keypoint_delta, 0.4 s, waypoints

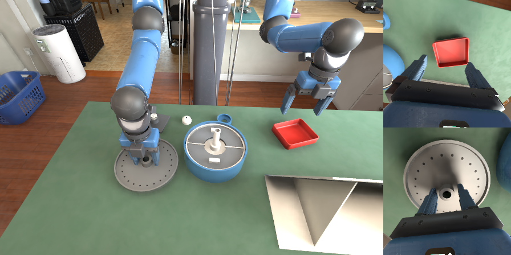R -134 498 326, 0 100 0, 100 0 -5, 50. L 346 402 452, 0 100 0, 100 0 -5, 94. Base. Camera 524, 0 73 68, 100 -1 0

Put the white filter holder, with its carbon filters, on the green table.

R500488500500499499500499499 L500500500 B500500500
